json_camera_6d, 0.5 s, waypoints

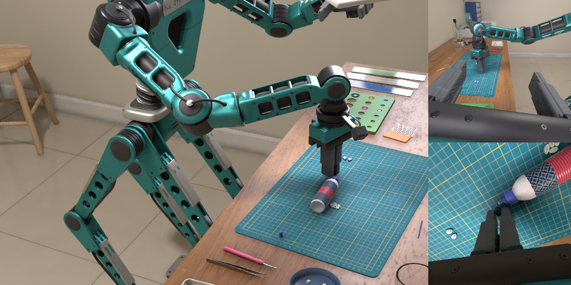R 258 59 1475, 5 87 50, -76 36 -54, 9. L 326 -331 1705, -43 53 -73, -87 -3 49, 94. Camera 830, -5 -86 -50
{"right": {"position": [0.258, 0.059, 1.475], "rotation": [0.650, 0.348, -0.676, -0.758, 0.361, -0.543], "gripper": 0.009}, "left": {"position": [0.326, -0.331, 1.705], "rotation": [-0.241, -0.848, -0.472, -0.870, -0.027, 0.493], "gripper": 0.094}}

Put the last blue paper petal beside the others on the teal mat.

{"right": {"position": [0.272, 0.029, 1.515], "rotation": [0.757, 0.293, -0.585, -0.652, 0.405, -0.641], "gripper": 0.008}, "left": {"position": [0.326, -0.331, 1.705], "rotation": [-0.241, -0.848, -0.472, -0.870, -0.027, 0.493], "gripper": 0.094}}
